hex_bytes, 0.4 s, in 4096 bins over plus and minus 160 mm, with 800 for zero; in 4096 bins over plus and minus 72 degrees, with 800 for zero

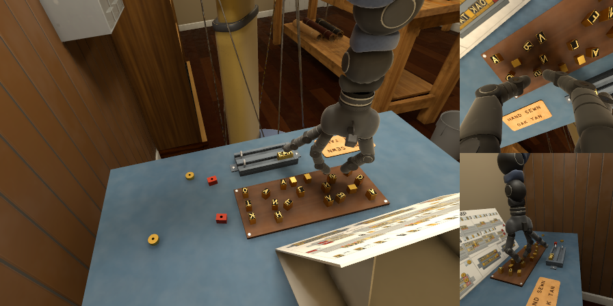R 220 463 431, 0 100 1, -94 -1 35, 73, tips 0 -22 176, 15 21 178, -15 125 157. Base. Camera 528, -7 68 73, 100 10 0

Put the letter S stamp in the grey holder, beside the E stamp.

7F88008398038067F9853800800800800800800800800800800800800
